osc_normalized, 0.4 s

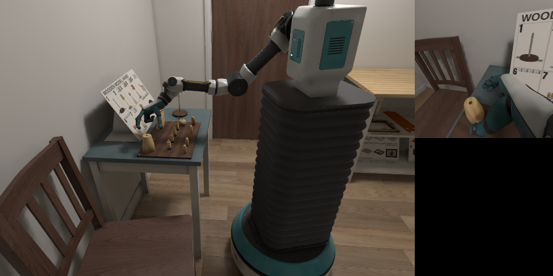R 660 -187 837, 10 69 -72, 99 -14 0, 83, tips 15 -2 124, 24 96 126, 6 96 125, -10 40 66, -22 39 60. Base. Camera 543 885 1366, -13 -86 -50, -99 15 -2

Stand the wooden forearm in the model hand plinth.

[0.047, 0.126, -0.147, 0.000, 0.000, 0.000, -0.51, -0.001, 0.033, 0.000, 0.000, -0.025, 0.000, 0.000, -0.032, 0.000, 0.000, 0.000, 0.000, 0.000, 0.000, 0.000, 0.000, 0.000, 0.000]
